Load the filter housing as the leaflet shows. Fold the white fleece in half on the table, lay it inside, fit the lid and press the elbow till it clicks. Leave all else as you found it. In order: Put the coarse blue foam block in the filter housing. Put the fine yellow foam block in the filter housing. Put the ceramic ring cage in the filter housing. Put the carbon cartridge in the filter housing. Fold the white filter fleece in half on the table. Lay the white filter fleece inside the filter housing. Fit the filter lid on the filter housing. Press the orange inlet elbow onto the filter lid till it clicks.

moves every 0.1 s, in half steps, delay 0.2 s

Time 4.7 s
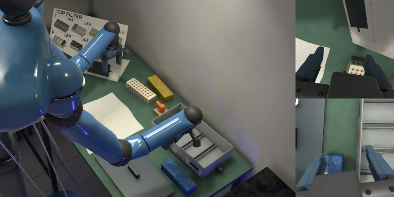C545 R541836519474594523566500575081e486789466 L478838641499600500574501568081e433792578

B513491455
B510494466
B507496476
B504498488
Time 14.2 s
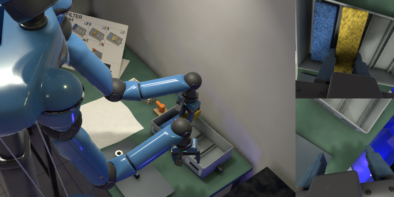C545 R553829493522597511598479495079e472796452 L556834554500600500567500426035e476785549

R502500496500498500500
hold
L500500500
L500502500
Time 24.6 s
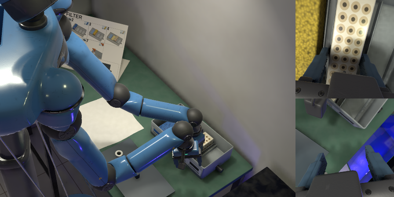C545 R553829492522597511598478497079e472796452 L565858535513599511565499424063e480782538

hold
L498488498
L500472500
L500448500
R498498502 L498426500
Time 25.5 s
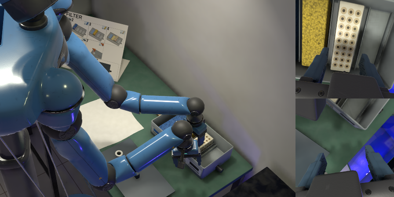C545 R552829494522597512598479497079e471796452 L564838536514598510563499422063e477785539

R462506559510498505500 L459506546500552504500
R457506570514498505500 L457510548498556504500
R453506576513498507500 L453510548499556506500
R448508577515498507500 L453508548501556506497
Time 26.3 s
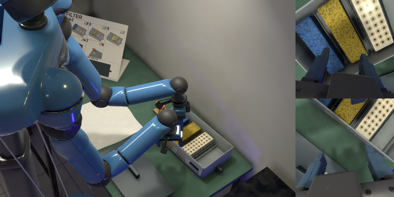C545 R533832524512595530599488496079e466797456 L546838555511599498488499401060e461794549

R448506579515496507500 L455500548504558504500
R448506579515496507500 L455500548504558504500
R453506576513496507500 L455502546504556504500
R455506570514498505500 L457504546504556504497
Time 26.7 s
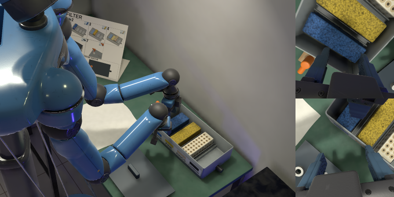C545 R521834541506591540600494497079e465797460 L536838566507600496448500415060e455796552

R460506561512498505500 L459508546504556504497
R467504549510496505500 L459512546504556502500
R479502536508498503500 L458516544504556502500
R484500525506500503500 L458518542504556502500
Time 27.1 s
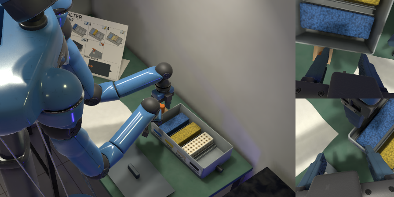C545 R513835555502588548600499499079e464796464 L527840576503600496417501444057e451797554

R491500511 L462518541504554502500
L466518537504550500500
L471516529504542500500
L478512524504532500500
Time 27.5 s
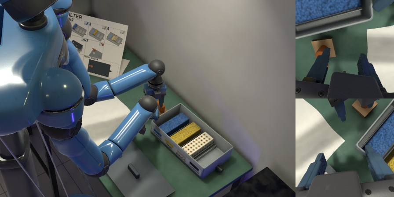C545 R511836558501587550600500499079e464796464 L519844585501600498402500481057e446798554

L486506517504520500500
L491504509502512500500
L496502504
L500500502500502500500
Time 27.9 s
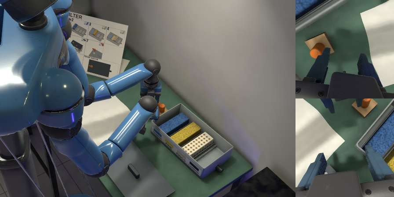C545 R511836558501587550600500499079e464796464 L515846589500600500400500499057e444799554

hold
hold
B499501501
B497502507
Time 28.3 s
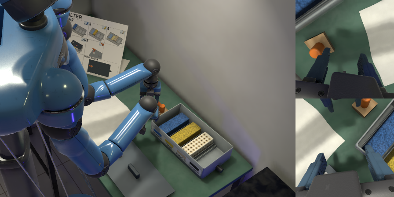C545 R511836558501587550600500499079e464796464 L515846589500600500400500500057e444799554

B492506519
B487510532
B481514544
B476517555
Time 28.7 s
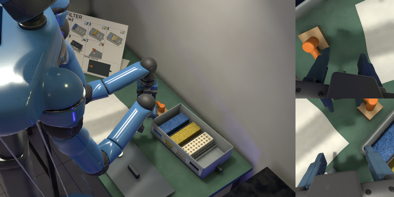C545 R504836564497587550600500505079e462796469 L507846596500600500400500495057e437799557

B472519564
B470520569
B469521572
B469521574
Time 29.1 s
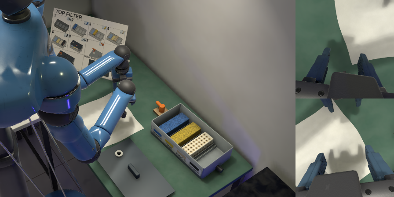C545 R474836585489587548597500523079e451796483 L471846617500600500403500476057e410799565

B469520573
B471519568
B474518561
B478516552
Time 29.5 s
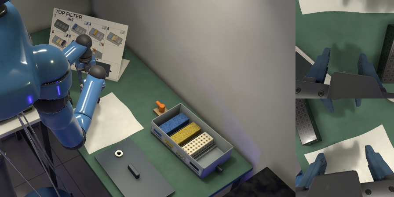C545 R436836601478587545590500544079e437796496 L426846631501600500411500455057e378799568

B482513542
B488509530
B494504517
hold
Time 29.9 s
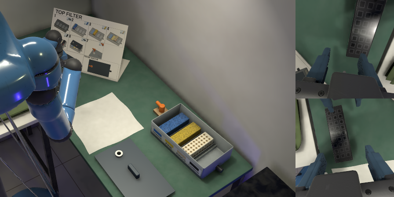C545 R411835607473587541583499555079e426796503 L397846635501600500417501444057e359799566

L506500499
hold
hold
hold
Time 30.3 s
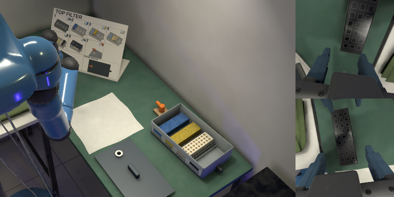C545 R411836607472587541583500556079e426796503 L397846635500600500418500443057e358799565

hold
hold
hold
hold
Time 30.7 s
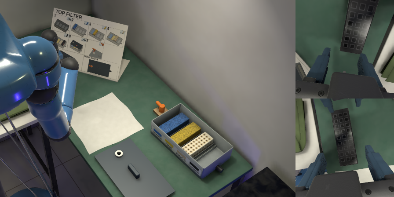C545 R410836607472587541583500556079e426796503 L396846635501600500418500443057e358799566

R500508500
R498520502500500500497
R496538504
R496552504500500500494
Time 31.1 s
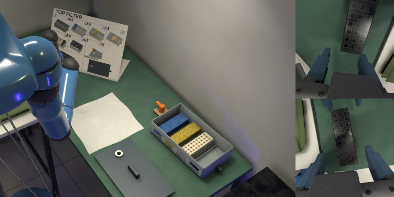C545 R411838607472587541583500556079e426796503 L397846635500600500418500443057e358799566

R498560504
R497562506500498500497
R497556506
R498550502
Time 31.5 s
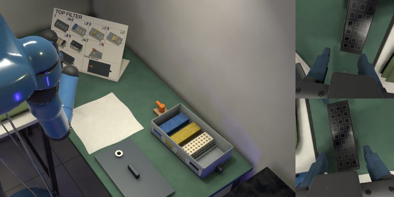C545 R410850608472587541582500557070e425795504 L396846635500600500418500443057e358799566

R498538500
R500524500500500500474
R500510500
hold
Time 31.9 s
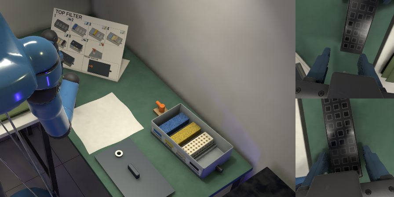C545 R409859609472587541582500557056e425795506 L396846635500600500418500443057e358799566

hold
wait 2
R502500500 L502498500
R502490500 L510492501
R504476498502502500500 L524484504
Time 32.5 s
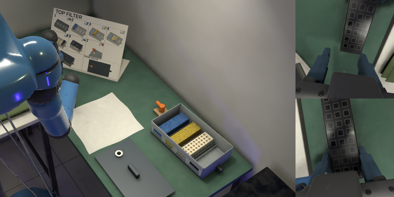C545 R409859609471587541582500557055e425795506 L397846635500600500418500443057e358799566

R523460488502506500500 L545472508502500498500
R551454473500512500500 L565458512502500496500
R576464457500520502500 L581446514
R595478449502524502500 L593440517502500496500
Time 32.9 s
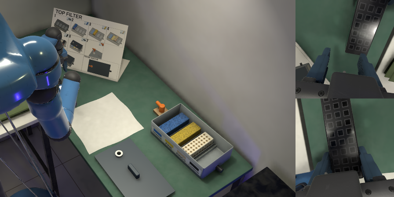C545 R415852606474587542585500553055e426796501 L406840637502600501418502443057e362797570

R602486445502526500500 L595434519503500494500
R602486443500526500500 L591430519501500492500
R604484444500528500500 L586424520499500488500
R604484444500528498500 L581428514497500486500
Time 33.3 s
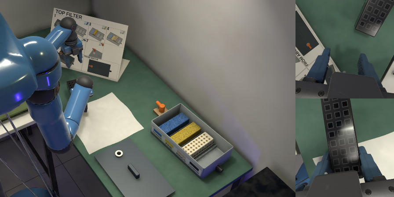C545 R437848594482587547593501536055e429799489 L426826641505600502418506443057e374791580

R602482445500526498500 L568462486497500490500
R602480443500526500500 L552506457
R604478444500526500500 L528548438500500502500
R602478443500526500500 L505576430499500506500
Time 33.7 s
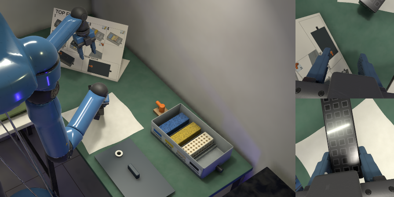C545 R459845582491587549599501516055e429800481 L441818638512599501419510443057e382786583

R602476445500528498500 L495586427499500506500
R602474445500528498500 L493588427499500508500
R602472445500526498500 L493588427499500508500
R602472445500526500500 L495586429499502508500
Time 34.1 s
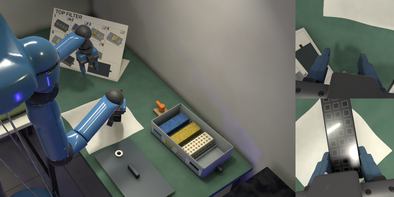C545 R481840569502587550600500496055e430801479 L442836622507600500418506443057e377792572

R604474444500526500500 L496578435499502508500
R604476444500526498500 L495566445501500506500
R606478444500528498500 L496548459500500504500
R604482444500528500500 L498528476500500502500
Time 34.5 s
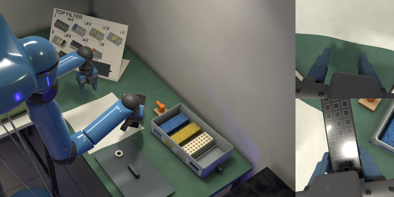C545 R504834557511587548597500476055e435800480 L441853608501600500418501443057e373796564

R604486442500526500500 L499510490
R604490442500526498500
R604494442500528498500 L500500500
R604498442500528498500
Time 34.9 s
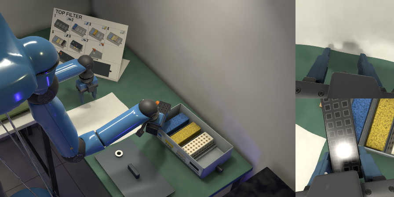C545 R527831544521587545590500457055e445798482 L440857605500600500418500443057e372796563

R604502440500526498500
R604504440500526498500
R602506439500526500500
R600506441500526500500
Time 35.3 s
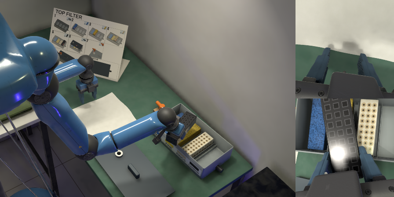C545 R552832529531587539578500438055e457794483 L441857605500600500418500443057e372796563

R591506446500524498500
R579504455500520498500
R557502467500514498500
R534500481500508498500
